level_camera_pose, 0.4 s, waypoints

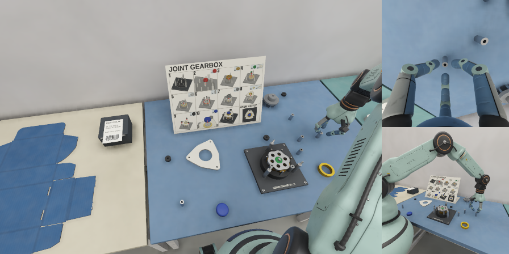R 575 640 465, 0 100 -1, -61 0 79, 28, tips 0 -22 147, 19 11 147, -19 11 147. Base. Camera 700, 0 80 60, 100 0 0
R644660366500600499439500579028t500500500i500500500m500500500 B500500500

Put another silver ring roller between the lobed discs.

R644665366499600500439499579028
